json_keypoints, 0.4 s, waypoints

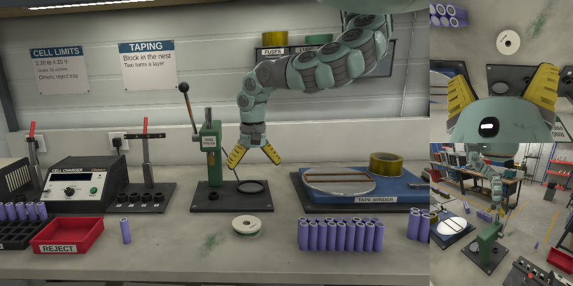R 228 235 1116, 0 -1 -100, -33 94 0, 87. Camera -505 167 1410, 93 22 -29, 21 -98 -5
{"arm": {"points": [228.3, 235.7, 1236.1, 245.5, 184.5, 1116.3, 210.4, 285.6, 1115.9]}}

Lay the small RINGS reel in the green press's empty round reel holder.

{"arm": {"points": [228.3, 235.6, 1132.5, 245.4, 184.4, 1012.8, 210.3, 285.5, 1012.3]}}
